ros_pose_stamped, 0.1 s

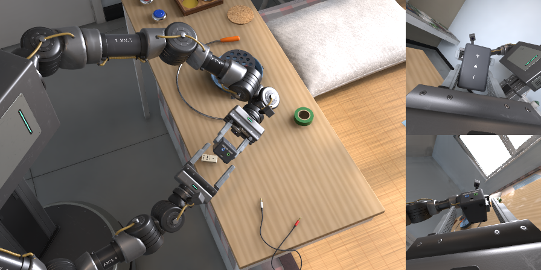R 562 272 163, 30 94 18, 88 -19 -44, 80. L 564 324 145, -19 -98 6, -87 19 45, 55. Camera 834 -395 1381, -23 49 -84, 92 40 -2
right_pose: {position: {x: 0.5624, y: 0.2719, z: 0.1634}, orientation: {x: -0.590, y: -0.247, z: -0.499, w: 0.585}}
right_gripper: {position: 0.0800}
left_pose: {position: {x: 0.5644, y: 0.3236, z: 0.1445}, orientation: {x: 0.548, y: -0.414, z: 0.323, w: 0.651}}
left_gripper: {position: 0.0547}

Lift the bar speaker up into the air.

right_pose: {position: {x: 0.5670, y: 0.2882, z: 0.1661}, orientation: {x: -0.590, y: -0.246, z: -0.499, w: 0.585}}
left_pose: {position: {x: 0.5644, y: 0.3236, z: 0.1449}, orientation: {x: 0.547, y: -0.414, z: 0.323, w: 0.652}}
left_gripper: {position: 0.0449}
